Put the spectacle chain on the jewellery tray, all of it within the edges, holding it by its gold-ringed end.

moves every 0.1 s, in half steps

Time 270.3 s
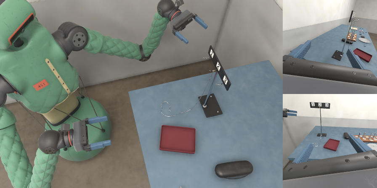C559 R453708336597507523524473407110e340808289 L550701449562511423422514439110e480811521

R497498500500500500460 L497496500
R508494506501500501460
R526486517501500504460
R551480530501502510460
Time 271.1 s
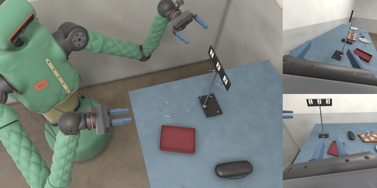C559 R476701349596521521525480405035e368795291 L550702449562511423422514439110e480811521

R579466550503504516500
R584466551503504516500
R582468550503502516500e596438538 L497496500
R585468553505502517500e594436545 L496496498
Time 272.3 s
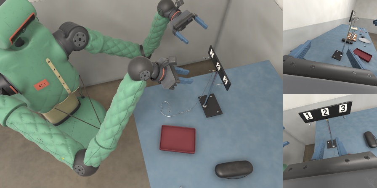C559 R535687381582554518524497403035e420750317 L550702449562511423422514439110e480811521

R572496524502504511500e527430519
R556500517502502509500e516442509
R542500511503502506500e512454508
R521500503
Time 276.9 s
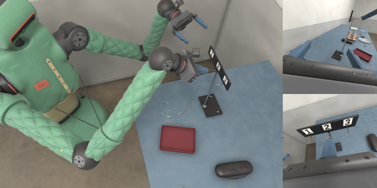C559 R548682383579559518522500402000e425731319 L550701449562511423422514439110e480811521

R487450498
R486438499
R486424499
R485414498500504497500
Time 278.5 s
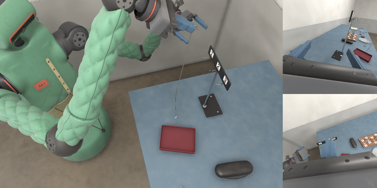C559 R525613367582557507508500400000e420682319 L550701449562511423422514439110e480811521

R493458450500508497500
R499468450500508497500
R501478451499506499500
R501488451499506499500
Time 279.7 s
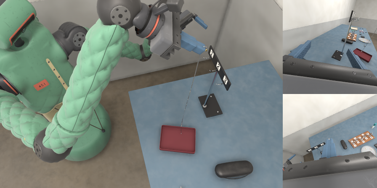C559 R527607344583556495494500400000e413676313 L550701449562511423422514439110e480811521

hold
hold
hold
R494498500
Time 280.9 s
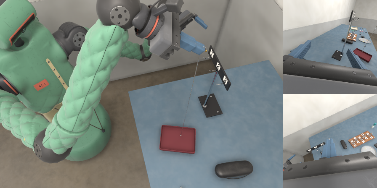C559 R527607344583556495494500400000e413676313 L550701449562511423422514439110e480811521

hold
hold
hold
hold
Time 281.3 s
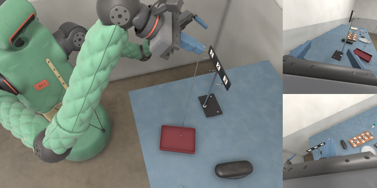C559 R527607344583556495494500400000e413676313 L550701449562511423422514439110e480811521

hold
hold
hold
hold
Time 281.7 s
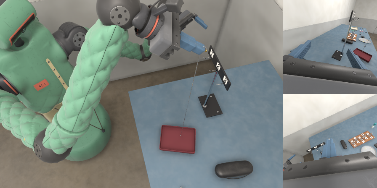C559 R527607344583556495494500400000e413676313 L550701449562511423422514439110e480811521

hold
hold
R494518500
R494544500
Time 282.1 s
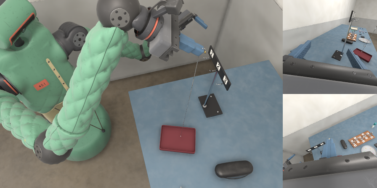C559 R526610344583556495494500400000e413678312 L550701449562511423422514439110e480811521

R497576497501500501500e512572481
R497596497501500504500e510586478
R497606500e510590478
R496606501500500506500e501590477
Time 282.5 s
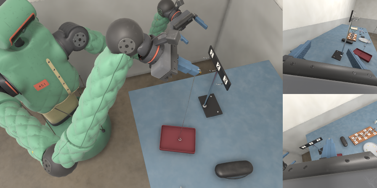C559 R527631344582558495494500400000e414694306 L550702449562511423422514439110e480811521

R494602503e502582482
R496604501501498504500e501584483
R497604500501498504500e495586483
R497606500501500504500e494584487 Le499504499
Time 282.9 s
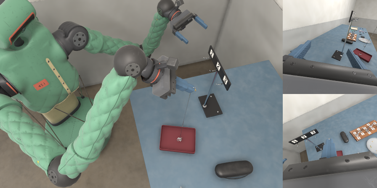C559 R527655344580560496494500400000e413712301 L550701449562511423422514439110e480811521

R497604500500500506500e493584490 Le501504499
R496602501e489582491
R496604501501500504500e486582491 Le497504497
R496604501501500504500e488580495
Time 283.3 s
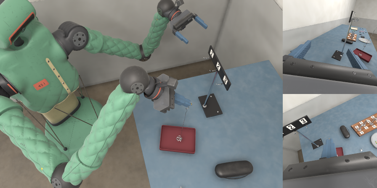C559 R527678344578562496494500400000e410729297 L550702449562511423422514439110e479811521

R496606498500500506500
R497606500
R496602501500500503500
R497608500501500504500e480578502
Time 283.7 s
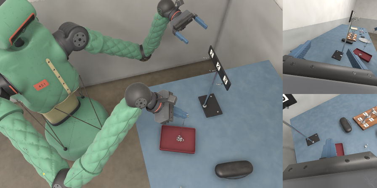C559 R527702344576565495494500400000e405745295 L550701449562511423422514439110e480811521

R496602498501500504500e480576505
R496604501501500504500
R494602500501500504500
R492604500500500506500
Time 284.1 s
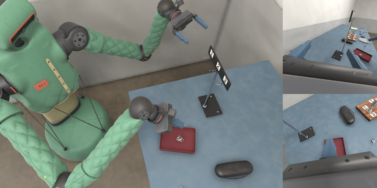C559 R526725344574567496494500400000e399760295 L550701449562511423422514439110e480811521

R484606501
R479600503500500503500e466570504
R477592502501500504500e467566505
R480576502e470554505
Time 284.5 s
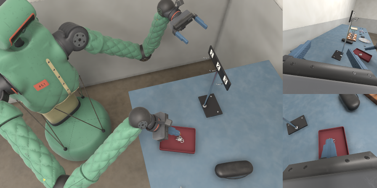C559 R523746344572569496494500400000e391774294 L550701449562511423422514439110e480811521

R484566501500500503500
R489556499
R494538500501500501500
R496528501
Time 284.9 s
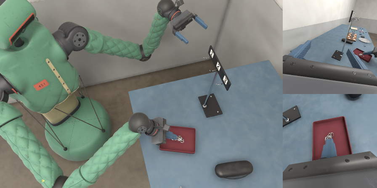C559 R521758344571570496494500400000e386781295 L550701449562511423422514439110e480811521

R497512500
hold
R497496500
hold
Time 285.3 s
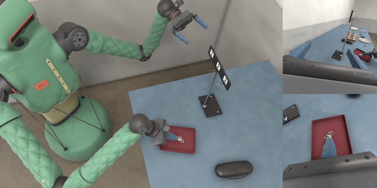C559 R521759344571570496494500400000e385782295 L550701449562511423422514439110e480811521

hold
hold
hold
R500496500
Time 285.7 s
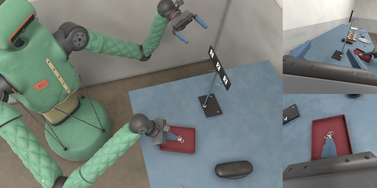C559 R521759344571570496494500400000e385782295 L550701449562511423422514439110e480811521

hold
R499496501
hold
hold
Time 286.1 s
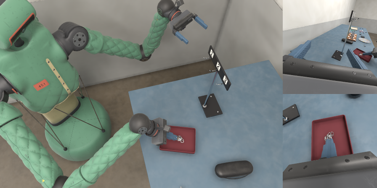C559 R521759344571570496494500400000e386782295 L550701449562511423422514439110e480811521

hold
hold
hold
hold
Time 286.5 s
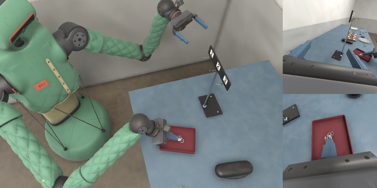C559 R521759344571570496494500400000e386782295 L550701449562511423422514439110e480811521

hold
hold
hold
hold
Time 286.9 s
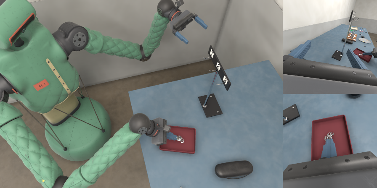C559 R521759344571570496494500400000e386782295 L550701449562511423422514439110e480811521

hold
hold
hold
hold
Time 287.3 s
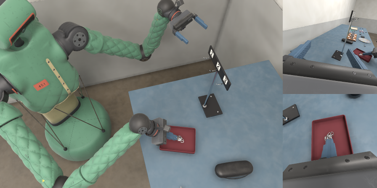C559 R521759344571570496494500400000e386782295 L550701449562511423422514439110e480811521

hold
hold
hold
R497496500500500500530
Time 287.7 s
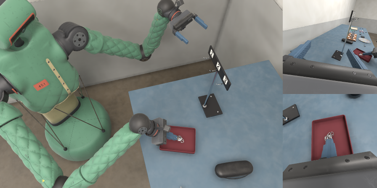C559 R521759344571570496494500400000e386782295 L550701449562511423422514439110e480811521

hold
hold
hold
R497494500
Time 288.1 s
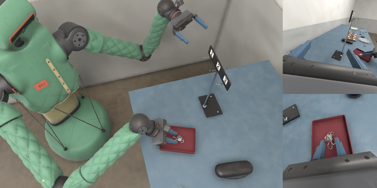C559 R521759344571570496494500400030e386782295 L550701449562511423422514439110e480811521

R497478500
R497456500499500499500
R497432500
R496414501
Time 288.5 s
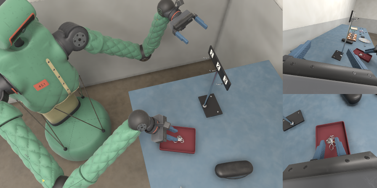C559 R521748344571570496494500400030e388777294 L550701449562511423422514439110e480811521

R491406502
R482408500500500497500
R460416501e509470492
R440430502e496482487
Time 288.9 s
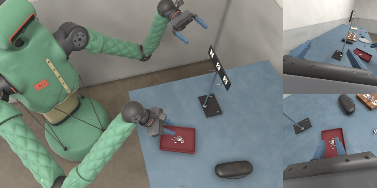C559 R515730345572569496494500400030e392768292 L550702449562511423422514439110e480811521

R425444503499500499500e484492482
R419456503
R432468505
R449476503
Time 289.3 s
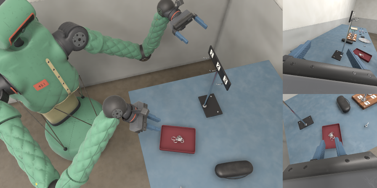C559 R501722346573568495494499400030e388766287 L550701449562511423422514439110e480811521

R473488503500498500500
hold
R496498501
hold
hold
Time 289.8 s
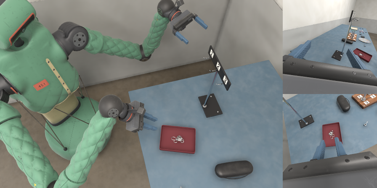C559 R499721346573568496495499400030e387765286 L550702449562511423422514439110e480811521

hold
hold
hold
hold
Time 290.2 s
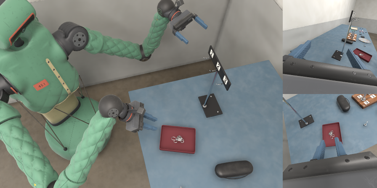C559 R499721346573569496495499400030e387765286 L550701449562511423422514439110e480811521

hold
hold
hold
hold
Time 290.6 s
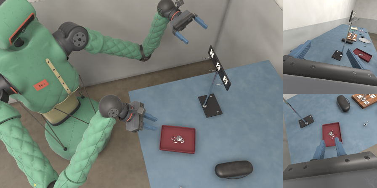C559 R499721346573569496495499400030e387765286 L550701449562511423422514439110e480811521

done
